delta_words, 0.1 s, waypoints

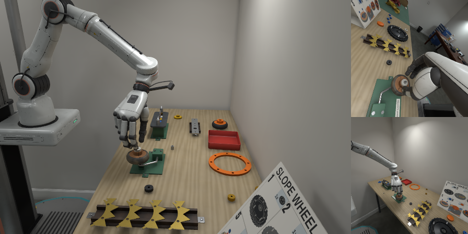R -143 455 904, 1 100 0, -42 0 -91, 38, tips 21 36 177, 34 96 178, 9 96 178, -14 57 94, -31 55 84. Base. Camera 1403, 0 36 93, 100 -1 0

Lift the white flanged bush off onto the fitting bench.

R down 24 tipaway 0 open 1t499500500i500499500m500500500r500500500l500500500 B500500500
